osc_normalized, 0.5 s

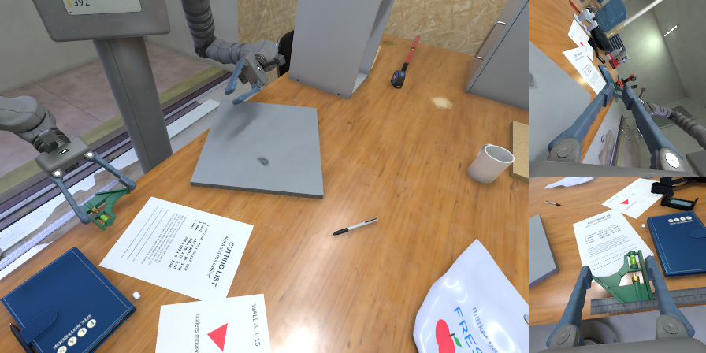R 522 -83 75, 67 48 -57, 58 -81 0, 107. L 347 280 199, 75 -66 -6, -38 -50 78, 18. Camera 1017 92 600, -63 28 -73, 36 93 5

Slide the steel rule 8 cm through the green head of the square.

[-0.170, 0.547, 0.304, 0.009, -0.026, -0.039, -0.58, -0.015, -0.420, -0.198, -0.456, 0.341, -0.046, 0.71]
